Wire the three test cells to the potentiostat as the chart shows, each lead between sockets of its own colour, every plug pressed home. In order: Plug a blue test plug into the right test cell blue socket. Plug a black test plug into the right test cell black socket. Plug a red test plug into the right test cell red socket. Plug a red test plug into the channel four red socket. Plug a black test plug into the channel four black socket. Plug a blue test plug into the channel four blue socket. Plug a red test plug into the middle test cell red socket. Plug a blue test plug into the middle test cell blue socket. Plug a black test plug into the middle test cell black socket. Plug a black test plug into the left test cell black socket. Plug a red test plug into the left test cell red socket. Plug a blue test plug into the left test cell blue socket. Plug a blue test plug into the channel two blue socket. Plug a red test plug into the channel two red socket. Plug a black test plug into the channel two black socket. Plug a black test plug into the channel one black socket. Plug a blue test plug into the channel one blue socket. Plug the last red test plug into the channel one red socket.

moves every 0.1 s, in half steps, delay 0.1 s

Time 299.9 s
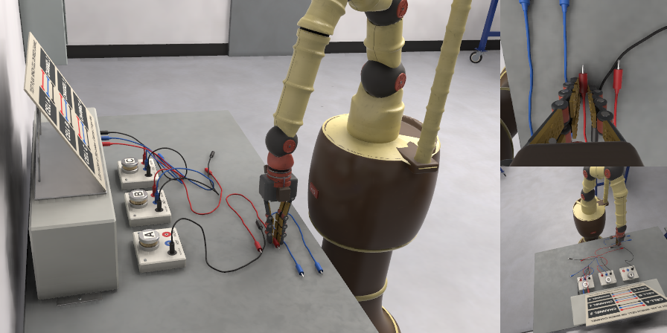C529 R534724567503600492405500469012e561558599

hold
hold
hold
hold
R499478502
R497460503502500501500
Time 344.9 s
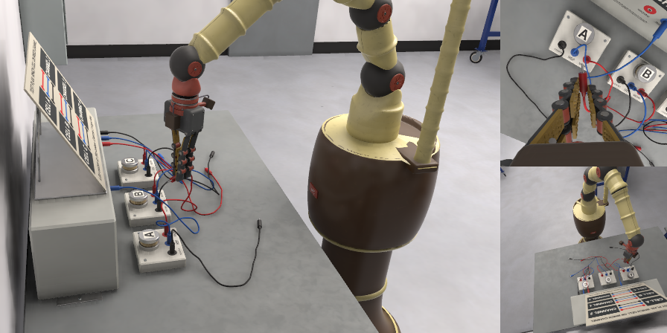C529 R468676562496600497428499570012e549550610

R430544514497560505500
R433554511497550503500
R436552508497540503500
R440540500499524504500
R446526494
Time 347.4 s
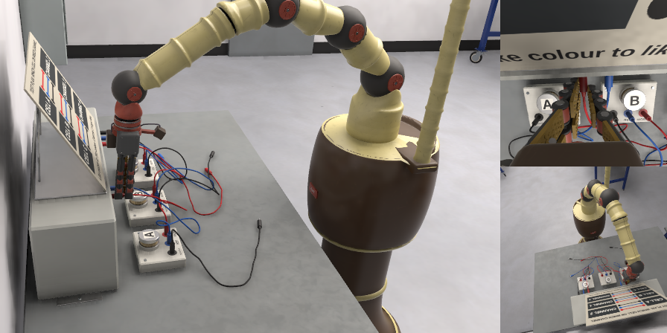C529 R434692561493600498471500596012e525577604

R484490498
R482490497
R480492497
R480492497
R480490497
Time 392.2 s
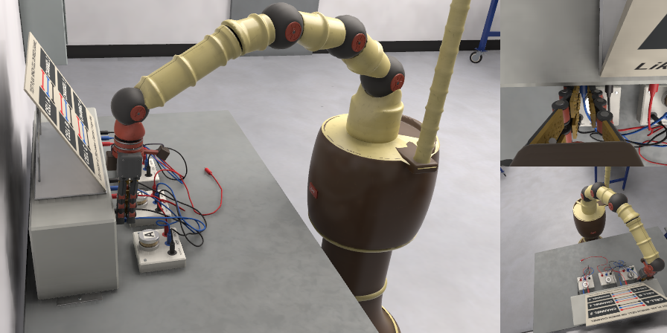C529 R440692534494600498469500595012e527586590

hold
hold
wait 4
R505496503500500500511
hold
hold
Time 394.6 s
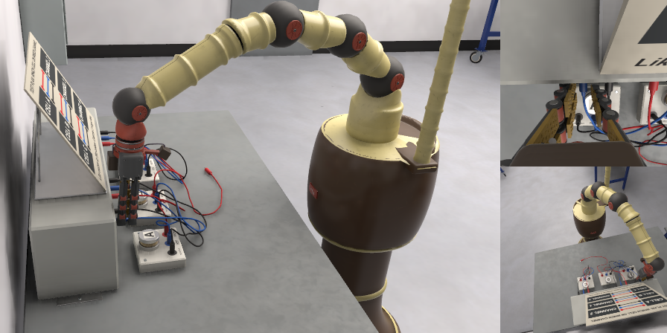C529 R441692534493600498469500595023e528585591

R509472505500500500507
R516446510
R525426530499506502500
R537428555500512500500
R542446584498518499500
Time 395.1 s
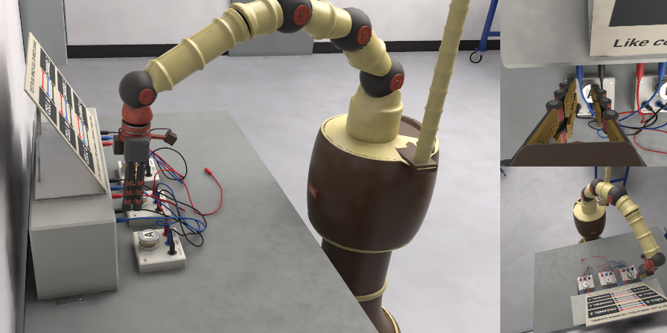C529 R445681538492600498472500596023e532577593

R542470605501524498500
R542492615501530498500
R539500616501532498500
R541506617501532498500
R541504617502534499500
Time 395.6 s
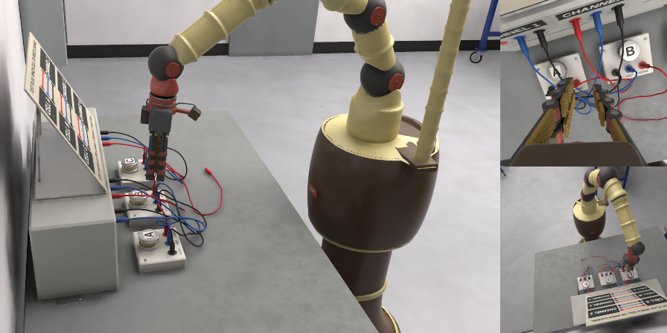C529 R456677566492600499496501600030e542558609

R541504617502534499500
R539504616502534499500
R539506616502534499500
R539506616502534501500
R541506617502534501500
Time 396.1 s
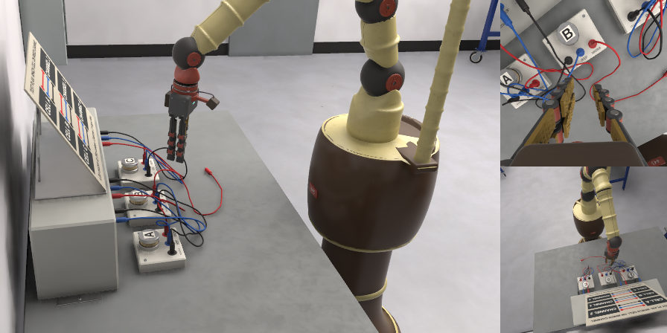C529 R467679597493600502528500596030e551548623

R541504617501534498500
R541504617501534498500
R541508617502534501500
R540516614502536501500
R536528611502538501500
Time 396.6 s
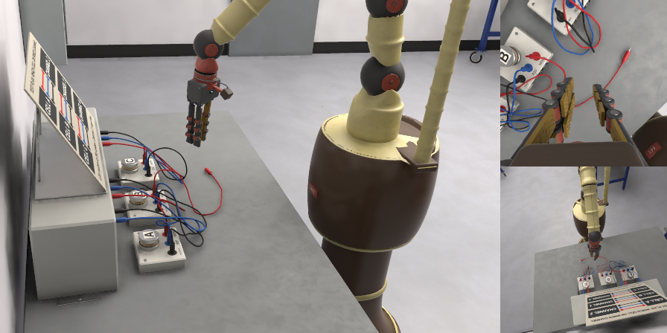C529 R478682628493600503557501582030e559542637

R533550600502538499500
R529572586502534499500
R524594566504530501500
R518604548504526501500
R515598531502520501500
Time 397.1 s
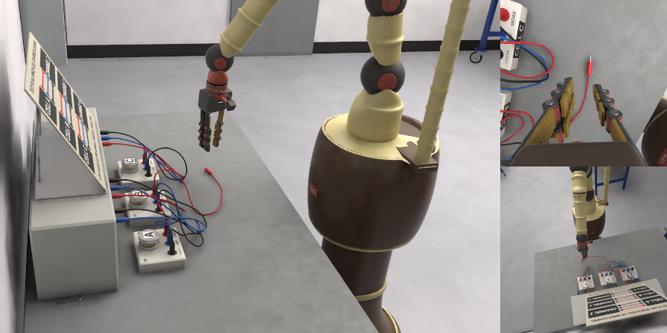C529 R486700651495600506580500560030e554546646

R507584519501512502500
R504562507501506502500
R504544501
R501522498
hold
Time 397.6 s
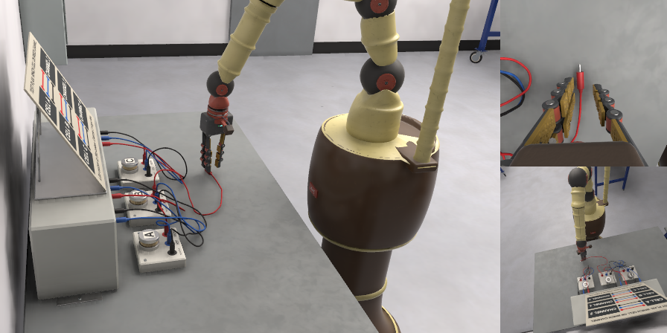C529 R487719654496600507585500553030e542558648

hold
hold
hold
hold
R501500498
hold
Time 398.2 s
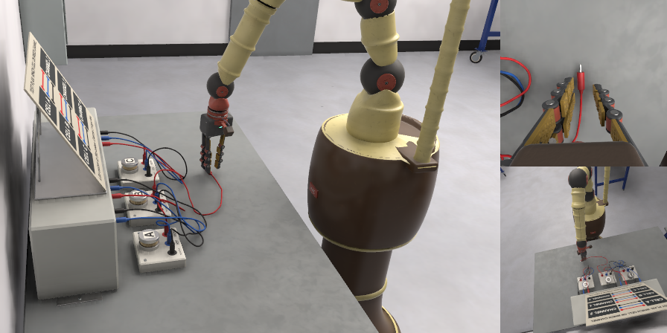C529 R487719654495600507585500553030e542559648

hold
hold
R501498498
R497500495500504500500
R497504495
R499506498
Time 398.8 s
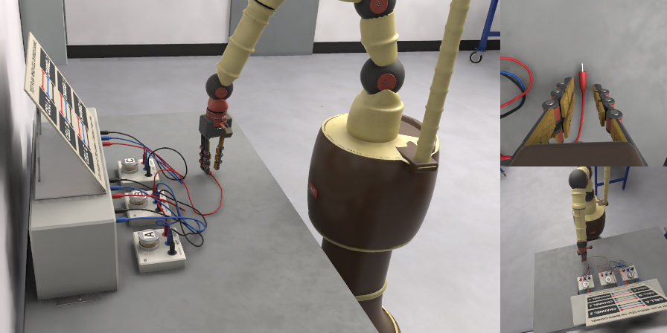C529 R486720653495600507586500551030e541559647

R501508498
R502508501
R502508501
R502506501
R502508501
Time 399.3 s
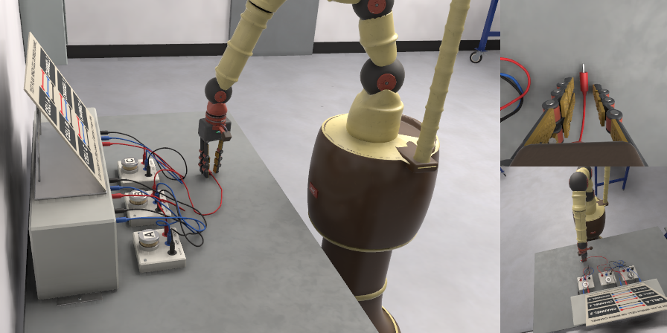C529 R486723653495600507586500551030e539562647

R502508501
R502506501
R504496501
R504496501
hold
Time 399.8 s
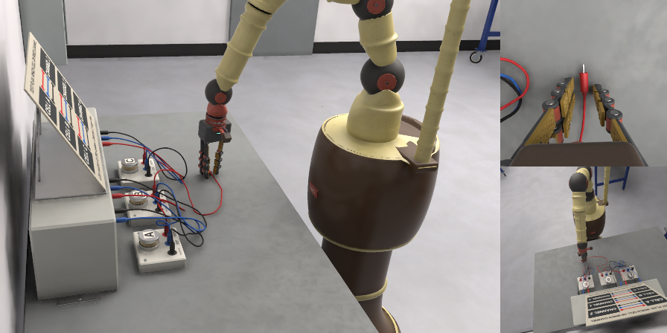C529 R486724653495600507586500551030e538562647

hold
hold
hold
R502498499500500500470
hold
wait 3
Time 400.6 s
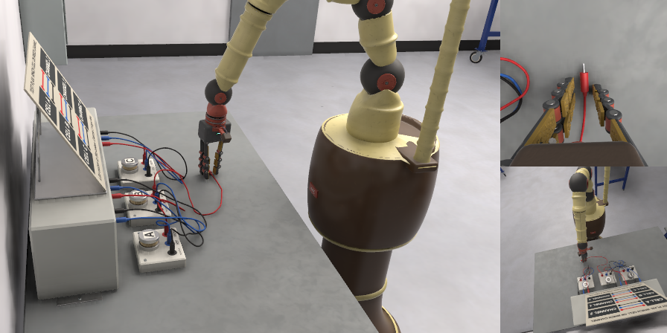C529 R486724653495600507586500551026e539562647

hold
hold
R502496501
hold
hold
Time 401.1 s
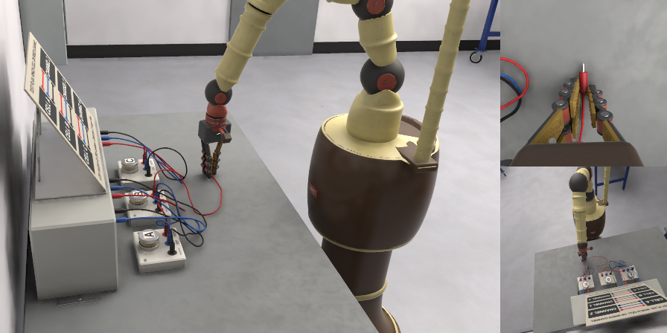C529 R486724653495600507586500551012e538562647

R502496501
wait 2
R501472496500496500500
R499442489500490500500
R498414485500486500500
R499400481501484498500
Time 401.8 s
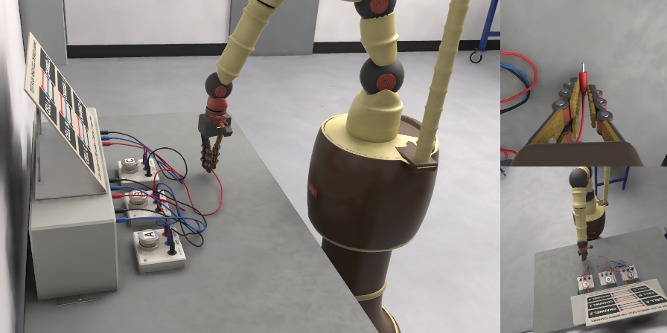C529 R486716652495600507583501555011e542558647

R493390473501480498500
R490388460501476498500
R485396440499472498500
R480410420499468498500
R473434402499464498500
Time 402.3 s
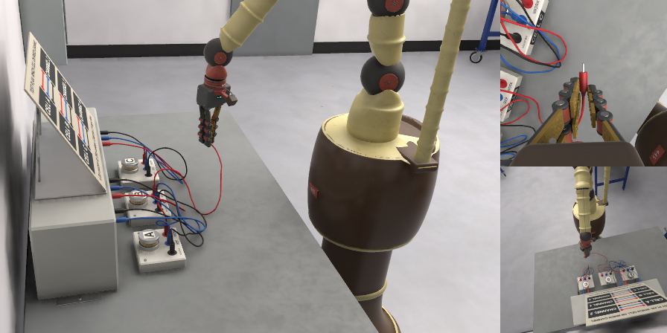C529 R483688640494600506569500572011e557543643

R470454388498462499500
R470470382498462499500
R470474382498462499500
R471476383498462499500
R469474382498464501500
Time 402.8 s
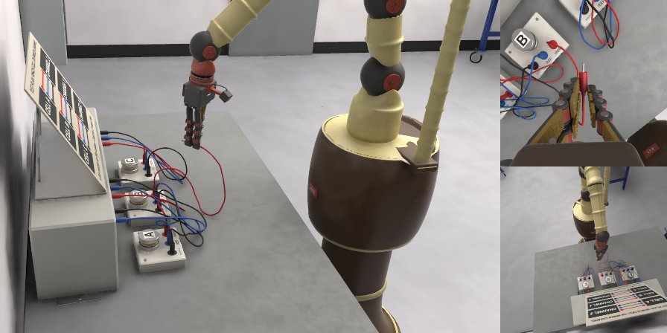C529 R474678610493600504540499592011e558542632

R470476380498464501500
R470480380498464499500
R472488381498466499500
R474496381498466501500
R480508381498466501500
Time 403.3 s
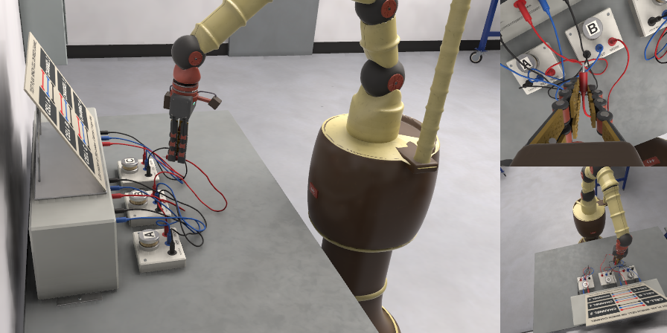C529 R466674578492600502509499600011e552548618

R484520382498468501500
R489534385498468501500
R491544388498470501500
R490548390498472501500
R485548393498474501500
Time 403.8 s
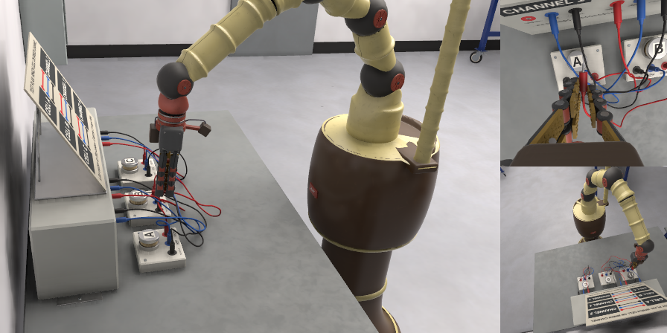C529 R461682546492600500479499598011e544560601

R472540410498480501500
R462534432498486501500
R459520460
R463510482
R478500496
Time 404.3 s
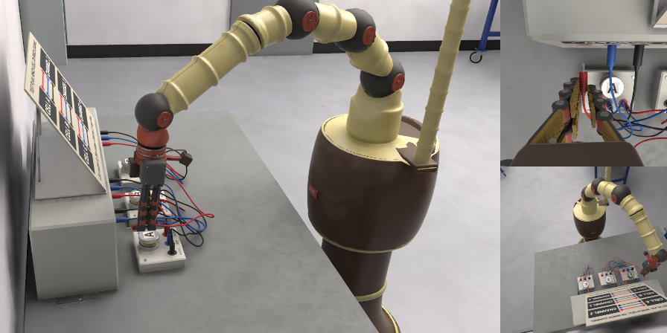C529 R452692526493600498466499594011e535579588

hold
hold
hold
hold
hold
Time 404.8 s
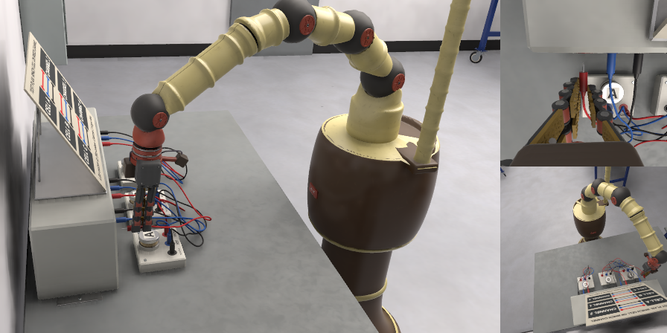C529 R451692526492600498466499594011e534581587

R499498504
R500496506
hold
hold
hold
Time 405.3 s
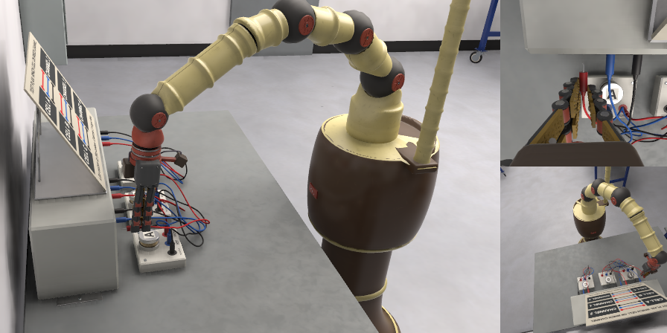C529 R450692527492600498466500594011e534581587

hold
hold
hold
R498496501
R494496500498502499500
R492496500
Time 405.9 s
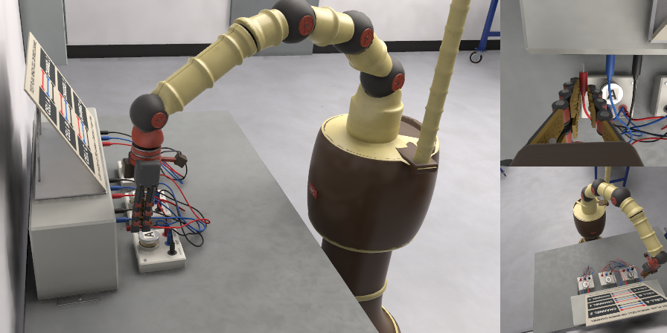C529 R450692526492600498466499594011e534582587

R492496500
R492496500
R492496500
R494496500
R494496500
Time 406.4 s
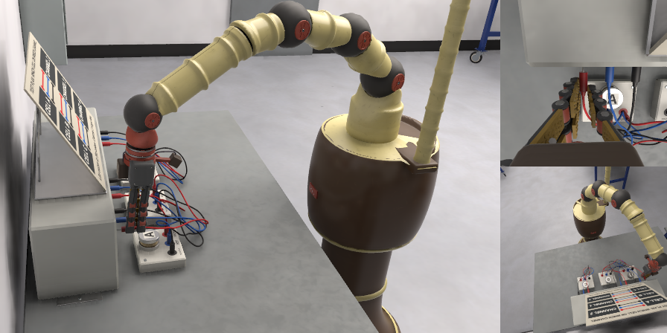C529 R447692525492600497467500594011e532584587

R492496500
R490494499
R488494499
R488492499499500502500
R488492499
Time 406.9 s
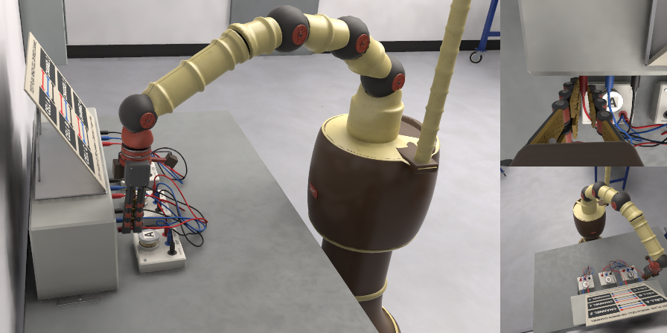C529 R445692525493600497467500594011e530587586

R484492498
R482492497
R480492497
R482492497
R478490496
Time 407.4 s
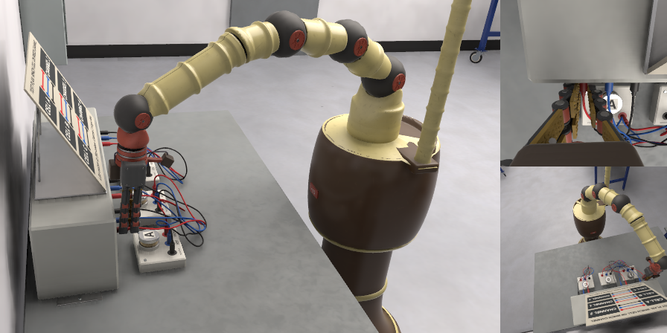C529 R444692524494600498467500594011e529590585

R501498502500500500500
hold
hold
hold
hold
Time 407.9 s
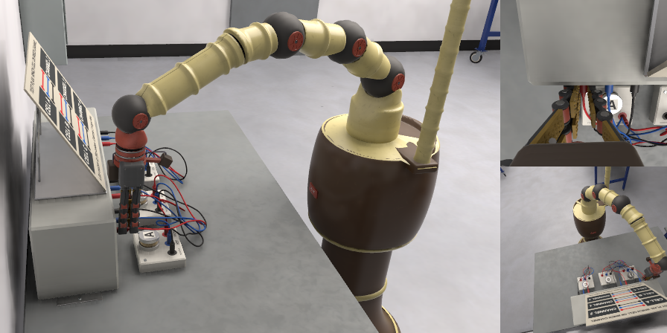C529 R443692524495600498467500594011e528590585

hold
R503496505
R505496505
hold
hold
hold
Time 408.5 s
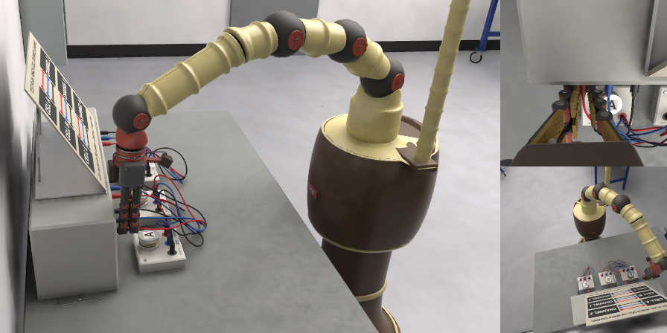C529 R443692524494600498467500594011e529590586

R505496505500500500511
hold
hold
hold
hold
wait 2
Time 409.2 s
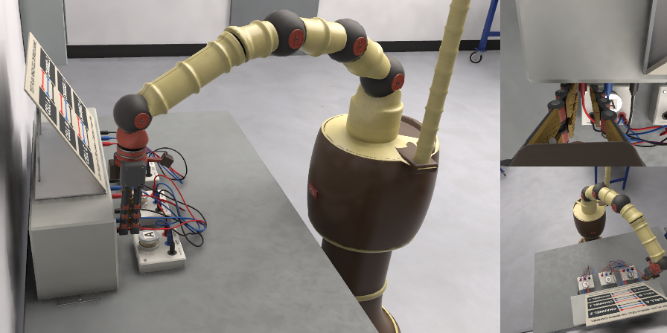C529 R444692525494600498467500594022e529589586

hold
hold
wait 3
R503496503
R505496503
R505494503
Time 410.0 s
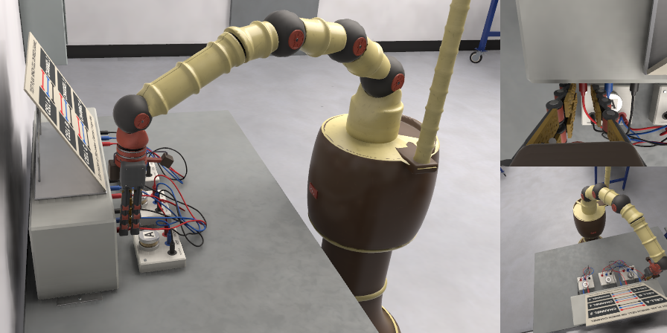C529 R444692525495600498467500594023e529589586

hold
hold
hold
R507474504500500500509
R517450507500502500500
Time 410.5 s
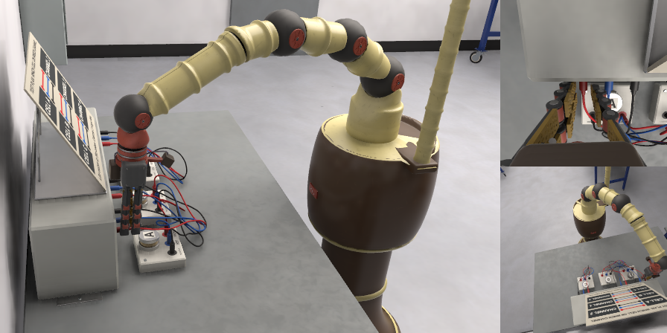C529 R444692525495600498467500594023e529589586

R528426512
R543418518
R558416522
R572422525
R583430529
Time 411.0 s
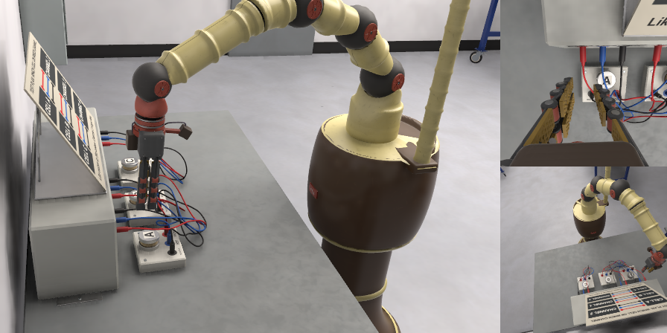C529 R455673528494600498468500595032e538572590

R589436530
R593442531
R591446533
R582452528501498498500
R568460524
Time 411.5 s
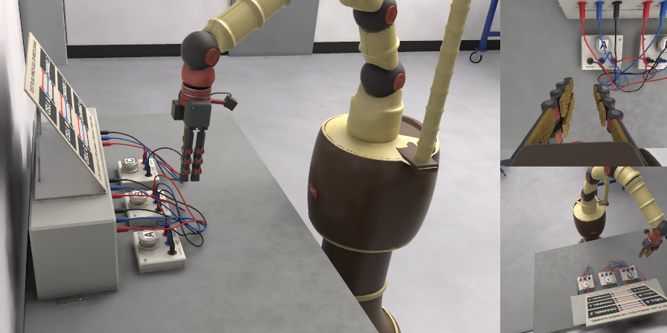C529 R479658535493600498468500595032e556551600

R551468518
R536476514
R521488508
hold
hold
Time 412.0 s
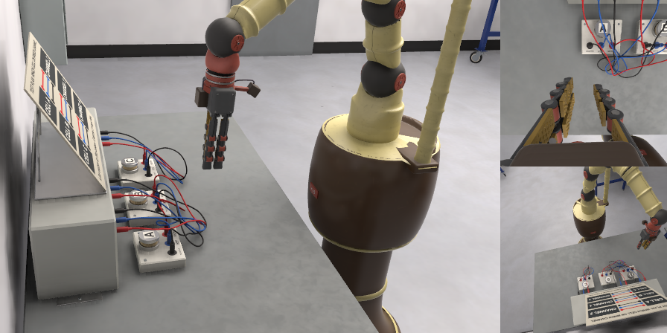C529 R489652539494600498467500594032e566543606

hold
hold
R503494505
hold
hold
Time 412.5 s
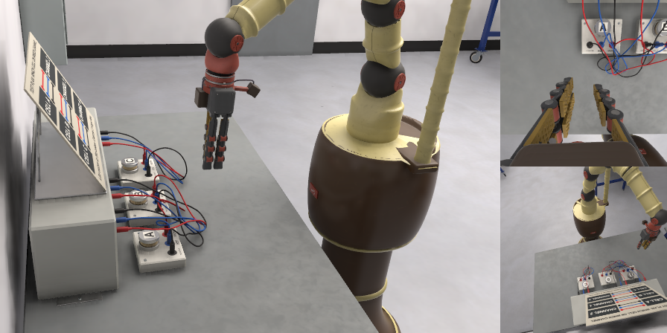C529 R489652539494600498467500594032e565543606

hold
hold
hold
hold
hold
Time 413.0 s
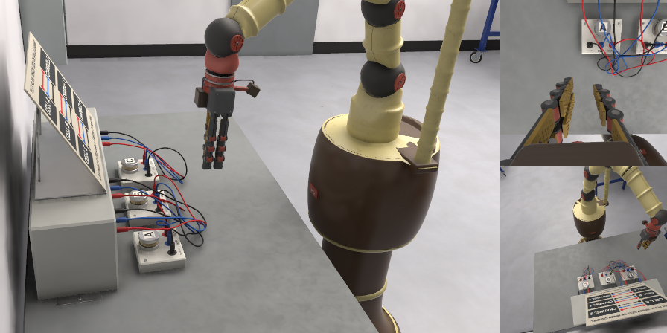C529 R489652539494600498467500594032e565543606

hold
hold
hold
hold
hold
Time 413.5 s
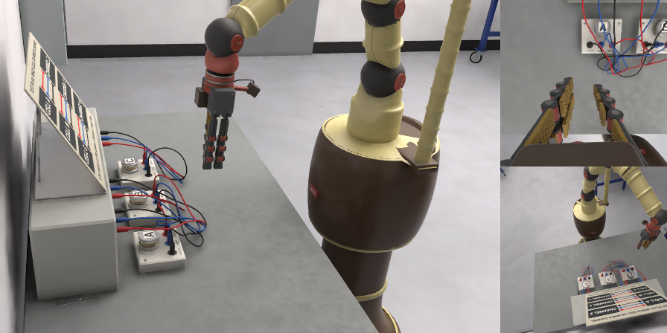C529 R489652539494600498467500594032e565543606

done
